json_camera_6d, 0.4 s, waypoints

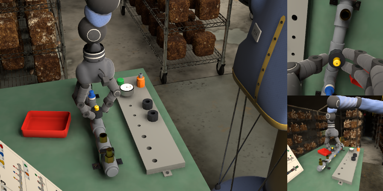R -139 40 1286, -1 82 57, -91 22 -34, 24, tips 0 -23 175, 15 24 177, -15 23 178. Camera 862, 1 -82 -58
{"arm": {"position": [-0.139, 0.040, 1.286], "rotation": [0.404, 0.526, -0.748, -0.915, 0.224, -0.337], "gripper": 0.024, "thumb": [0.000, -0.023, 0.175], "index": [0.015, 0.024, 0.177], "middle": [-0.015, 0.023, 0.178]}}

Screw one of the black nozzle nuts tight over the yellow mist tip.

{"arm": {"position": [-0.138, 0.039, 1.285], "rotation": [0.503, 0.497, -0.707, -0.864, 0.282, -0.417], "gripper": 0.029, "thumb": [0.000, -0.026, 0.176], "index": [0.015, 0.026, 0.178], "middle": [-0.015, 0.026, 0.178]}}
